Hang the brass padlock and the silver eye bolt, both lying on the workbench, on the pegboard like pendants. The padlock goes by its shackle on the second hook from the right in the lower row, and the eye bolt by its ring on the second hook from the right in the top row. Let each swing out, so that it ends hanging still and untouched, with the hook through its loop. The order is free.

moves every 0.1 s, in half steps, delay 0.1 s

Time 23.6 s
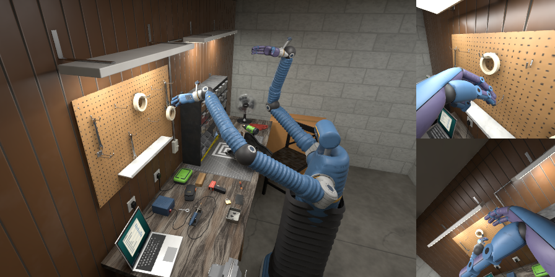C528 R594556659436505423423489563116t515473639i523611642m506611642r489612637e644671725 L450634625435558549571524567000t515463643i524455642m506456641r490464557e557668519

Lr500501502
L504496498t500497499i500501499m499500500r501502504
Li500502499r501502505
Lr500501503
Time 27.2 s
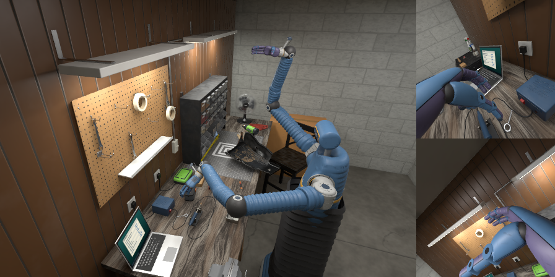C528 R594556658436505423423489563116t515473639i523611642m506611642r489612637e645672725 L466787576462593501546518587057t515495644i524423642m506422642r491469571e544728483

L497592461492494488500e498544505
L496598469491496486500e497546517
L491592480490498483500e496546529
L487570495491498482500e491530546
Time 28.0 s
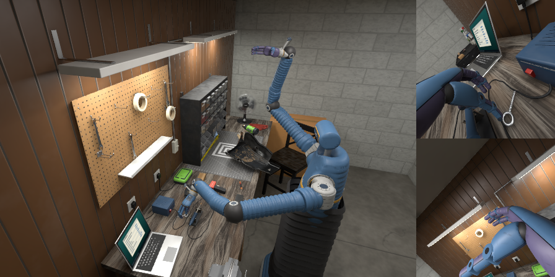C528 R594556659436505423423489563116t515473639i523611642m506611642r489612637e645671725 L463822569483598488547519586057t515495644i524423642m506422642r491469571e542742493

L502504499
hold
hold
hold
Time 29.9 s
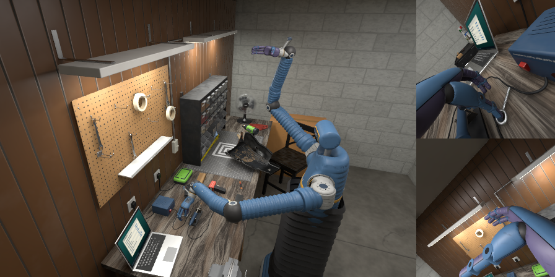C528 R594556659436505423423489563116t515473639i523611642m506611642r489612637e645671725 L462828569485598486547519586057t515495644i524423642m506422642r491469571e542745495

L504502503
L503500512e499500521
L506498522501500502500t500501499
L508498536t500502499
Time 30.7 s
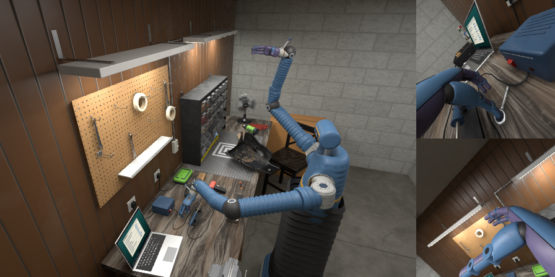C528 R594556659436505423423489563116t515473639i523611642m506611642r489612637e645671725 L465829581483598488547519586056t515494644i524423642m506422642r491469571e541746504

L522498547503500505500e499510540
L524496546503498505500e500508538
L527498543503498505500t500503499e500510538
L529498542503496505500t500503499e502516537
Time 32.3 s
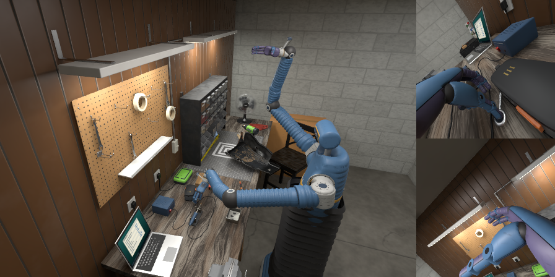C528 R594556659436505423423489563116t515473639i523611642m506611642r489612637e645671725 L487829617477597489538520590057t515494643i524423642m506422642r491469571e543751531

L548496546500520500500
L549498538502526499500
L547498529502528499500
L544496517500530500500t500503499e497488490
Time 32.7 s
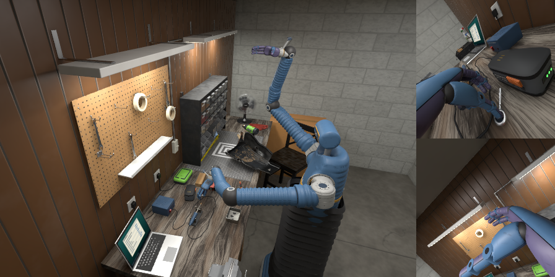C528 R594556659436505423423489563116t515473639i523611642m506611642r489612637e644671725 L497829627475597493552519584057t515494643i524423642m506422642r491469571e543751532

L543496511500532500500e496484487
L541496503500532500500e495484476
L541498494502532499500
L542498486502532499500
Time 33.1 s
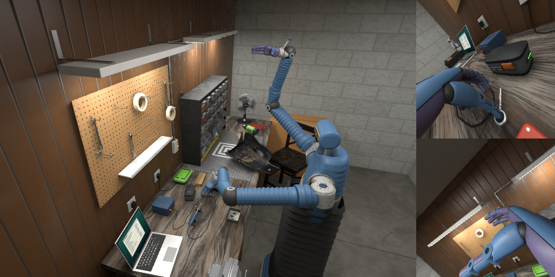C528 R594556659436505423423489563116t515473639i523611642m506611642r489612637e644671725 L506829629474597499569520569058t515495643i524423642m506422642r491469571e542747527

L545498478500532500500
L551496462500532500500e495484443
L552496446499532498500e496482431
L546498429499528498500e498480417
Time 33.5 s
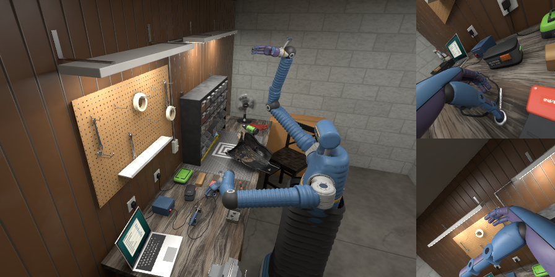C528 R594556659436505423423489563116t515473639i523611642m506611642r489612637e644671725 L516829624474597505584520551058t515495643i524423642m506422642r491469571e541743514

L535498415500522500500t499502499e502482406
L520498404502514499500e507490399
L509498398e511488397
L500498394e516492404
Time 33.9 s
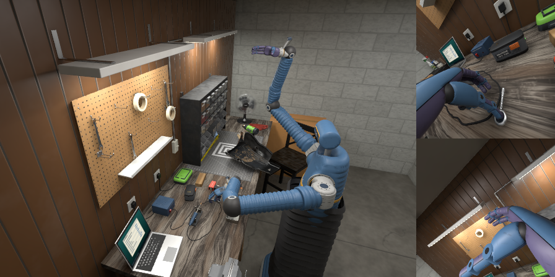C528 R594556659436505423423489563116t515473639i523611642m506611642r489612637e645671725 L522829606476597509590519538058t515495643i524423642m506422642r491469571e542740493

L491498389499496498500e520492404
L486498387499492498500e525496404
L484496388500488500500t498502499e528494409
L487498389500482500500e529498413
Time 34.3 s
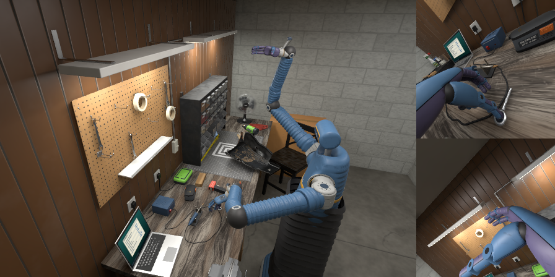C528 R594556659436505423423489563116t515473639i523611642m506611642r489612637e645672725 L520829583476597508589519542058t515495643i524423642m506422642r491469571e548738471

L489498390500478500500e530498424
L496500389498478501500e533500425
L505496389498476501500t500501499e536502423
L518496394498476501500t500501500e537504429
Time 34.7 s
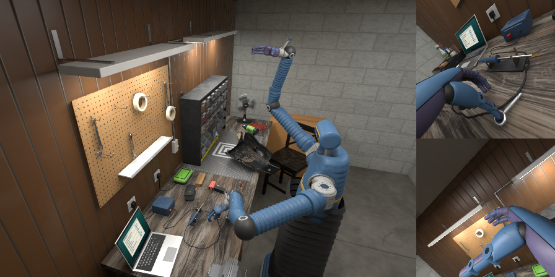C528 R594556658436505423423489563116t515473639i523611642m506611642r489612637e645671725 L518829559475597504582519555058t514496643i524423642m506422642r491469571e555737453

L534500400500474500500e538504431
L542498407500476500500e537504443
L546498411497478499500
L540498417497478499500t500499500
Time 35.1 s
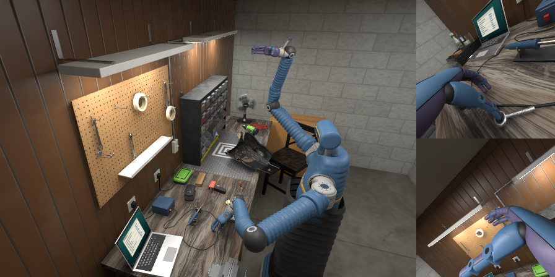C528 R594556658436505423423489563116t515473639i523611642m506611642r489612637e645672725 L525829538474597500571519568059t514497643i524423642m506422642r491469571e564738439

L527496418500478500500
L507498421500478500500t500498500e538500453
L486498425497478499500e529492464
L469496440497480499500e518492478
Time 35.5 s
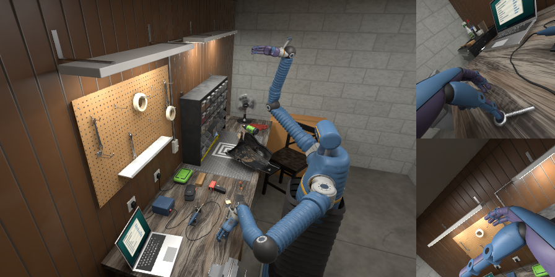C528 R594556658436505423423489563116t515473639i523611642m506611642r489612637e645672725 L529829521475597496559519579058t515495643i524423642m506422642r491469571e573738428

L458496458498482501500
L460498477500486500500
L468496489500492500500m500501500
L482486495500496500500i500504500m500504500
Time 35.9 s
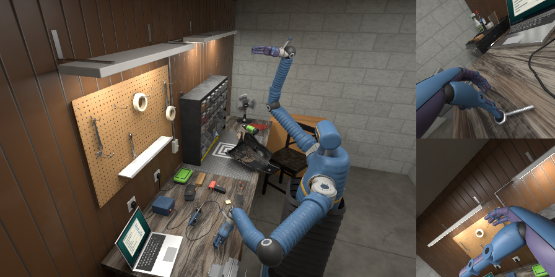C528 R593556658436505423423489563116t515473639i523611642m506611642r489612637e644672725 L521829512476597493549518585057t515494644i524423642m506422642r491469571e574737426

L496472500500496500500i500505500m500505500
L503470507503490496500i500505500m500505500
L507484514505482491500i500505500m500505500
L507496519507474486500t500493501i499502499m500502499r500500499
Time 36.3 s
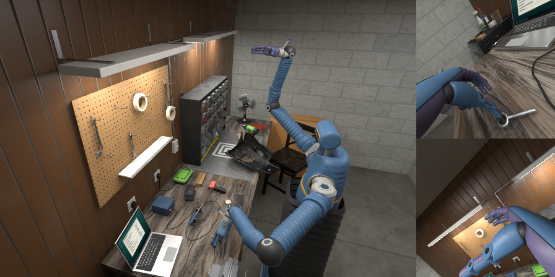C528 R594556658436505423423489563116t515473639i523611642m506611642r489612637e645672725 L520825512479597493545516588051t515494644i524428642m506428642r491469571e573736427

L508498521509470482500t500499500i499500500m500500501r501500500e474500530
L509498520511468481500t500498500i500501500m500501500r500500501
L509498520510470484500t500496500r500500501
L510498515508474485500t500488501i500504499m500505498r500500499
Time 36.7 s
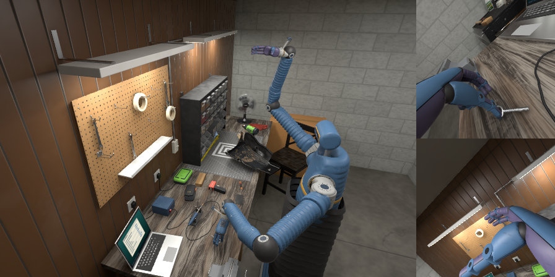C528 R593556658436505423423489563116t515473639i523611642m506611642r489612637e644672725 L522826516492600497525505597045t515491644i523430642m506430642r492469571e569737432

L508496512507480488500t500499500i500499500m500500501r500500499
L504496509505486491500t500501500i500499501m500499501
L503496507504490494500
L503498505501494497500r500500501
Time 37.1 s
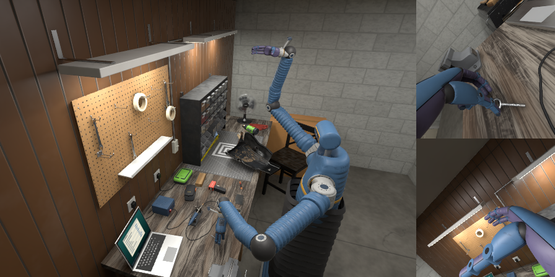C528 R594556658436505423423489563116t515473639i523611642m506611642r489612637e645672725 L523826519500600501512499599040t515486644i523431642m506431642r491469570e568738433

hold
L503496501500500500500
hold
hold
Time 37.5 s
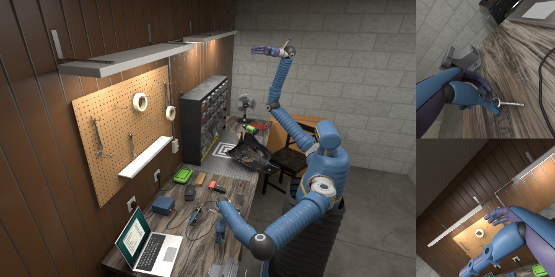C528 R594556658436505423423489563116t515473639i523611642m506611642r489612637e645672725 L523826519501600501510499599040t515486644i523431642m506431642r491469571e568738434

hold
hold
L504496503
hold
L504496503
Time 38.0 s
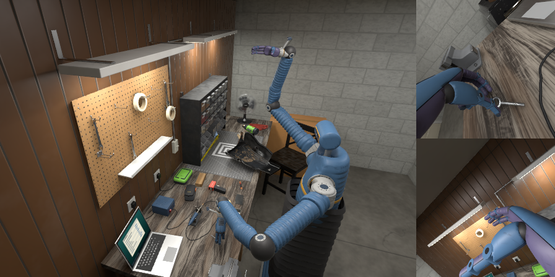C528 R594556658436505423423489563116t515473639i523611642m506611642r489612637e645672725 L523826520501600501510499599040t515486644i523431642m506431642r491469571e568738434

hold
hold
L504508503
L504518503
L504522503501500502500
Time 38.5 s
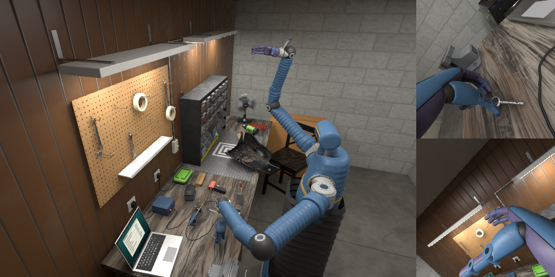C528 R594556658436505423423489563116t515473639i523611642m506611642r489612637e645672725 L524828520501600501510499599040t515486644i523431642m506431642r491469571e567739434

L504518503
hold
L504500500
Lt500497500i500503500m500504500
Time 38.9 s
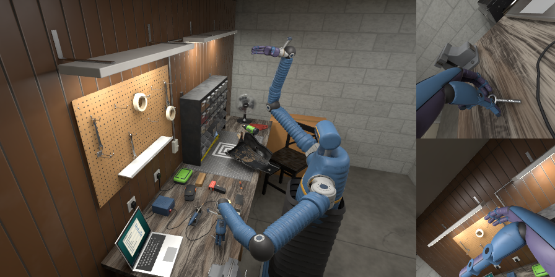C528 R594556658436505423423489563116t515473639i523611642m506611642r489612637e645672725 L524831520500600502510498599040t515486644i524431642m506431642r491469571e567740435

Lt500495500i500505500m500505500
Lm500505500
Lt500495500i500505500m500505500
Lt500495500i500505500m500505500
